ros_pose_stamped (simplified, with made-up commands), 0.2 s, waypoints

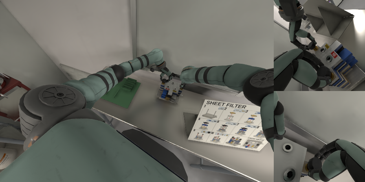R 596 -13 162, 0 -1 -100, 97 -26 0, 28, tips 12 17 104, 19 57 105, 4 57 106. L 571 120 163, 0 0 -100, -20 98 0, 27, tips 16 -18 104, 18 -58 106, 3 -58 105. Base. Head 33 54. Camera 60 41 673, 50 32 -81, 54 -84 0
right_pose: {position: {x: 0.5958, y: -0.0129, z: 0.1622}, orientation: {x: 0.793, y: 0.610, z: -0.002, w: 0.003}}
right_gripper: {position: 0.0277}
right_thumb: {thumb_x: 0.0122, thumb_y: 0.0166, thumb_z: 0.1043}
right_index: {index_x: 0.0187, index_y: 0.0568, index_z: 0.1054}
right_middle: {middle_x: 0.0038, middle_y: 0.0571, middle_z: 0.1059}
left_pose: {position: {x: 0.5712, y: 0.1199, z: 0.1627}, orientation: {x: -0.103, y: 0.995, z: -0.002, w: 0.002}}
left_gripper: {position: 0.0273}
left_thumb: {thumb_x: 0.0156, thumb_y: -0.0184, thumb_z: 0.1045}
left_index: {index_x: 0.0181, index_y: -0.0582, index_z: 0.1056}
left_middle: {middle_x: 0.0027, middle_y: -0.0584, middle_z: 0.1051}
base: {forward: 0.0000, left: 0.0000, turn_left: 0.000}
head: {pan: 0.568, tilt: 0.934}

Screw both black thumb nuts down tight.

right_pose: {position: {x: 0.5936, y: -0.0122, z: 0.1621}, orientation: {x: 0.722, y: 0.692, z: -0.002, w: 0.004}}
right_gripper: {position: 0.0301}
right_thumb: {thumb_x: 0.0118, thumb_y: 0.0152, thumb_z: 0.1043}
right_index: {index_x: 0.0187, index_y: 0.0588, index_z: 0.1053}
right_middle: {middle_x: 0.0038, middle_y: 0.0590, middle_z: 0.1058}
left_pose: {position: {x: 0.5705, y: 0.1201, z: 0.1626}, orientation: {x: -0.214, y: 0.977, z: 0.000, w: 0.001}}
left_gripper: {position: 0.0291}
left_thumb: {thumb_x: 0.0150, thumb_y: -0.0179, thumb_z: 0.1045}
left_index: {index_x: 0.0181, index_y: -0.0606, index_z: 0.1056}
left_middle: {middle_x: 0.0027, middle_y: -0.0613, middle_z: 0.1050}
base: {forward: 0.0000, left: 0.0001, turn_left: 0.000}
head: {pan: 0.567, tilt: 0.934}
